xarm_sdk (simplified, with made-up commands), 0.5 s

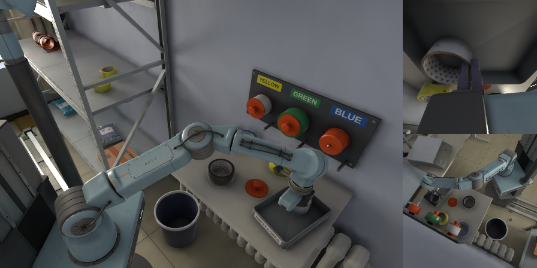R 718 79 46, 1 1 -100, -72 -70 -1, 3. Base. Camera 419 -417 746, -1 77 -63, 100 2 1
arm.set_servo_cartesian([718.5, 79.1, 46.3, -179.3, -0.1, -45.9])
arm.set_gripper_position(33)
base.move(0.0, 0.0, 0.0)

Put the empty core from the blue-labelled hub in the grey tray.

arm.set_servo_cartesian([721.3, 82.1, 46.2, -179.2, 0.3, -45.9])
arm.set_gripper_position(214)
base.move(-0.1, 0.0, 0.0)
